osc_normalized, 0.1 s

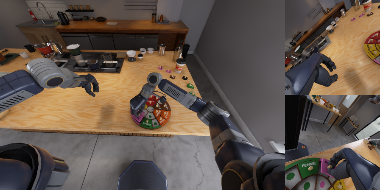R 404 37 1015, -1 0 -100, -58 82 1, 6, tips 15 36 125, 24 58 126, 6 55 125, -10 40 65, -21 39 58. L 446 274 1152, 0 0 -100, -100 1 0, 15, tips 15 -32 125, 24 -62 126, 6 -61 125, -9 -40 66, -21 -39 59. Base. Camera 111 4 1532, 65 2 -76, 3 -100 0

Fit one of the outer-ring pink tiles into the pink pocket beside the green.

[0.006, -0.005, -0.011, 0.012, 0.016, 0.014, 0.93, 0.000, 0.000, 0.000, 0.000, 0.000, 0.000, 0.000, 0.000, 0.000, 0.000, 0.000, 0.000, 0.000, 0.000, 0.000, 0.000, 0.000, 0.000, 0.000, 0.000, 0.000, 0.69, 0.000, 0.000, 0.000, 0.000, 0.000, 0.000, 0.000, 0.000, 0.000, 0.000, 0.000, 0.000, 0.000, 0.000, 0.000, 0.000, 0.000, 0.000]
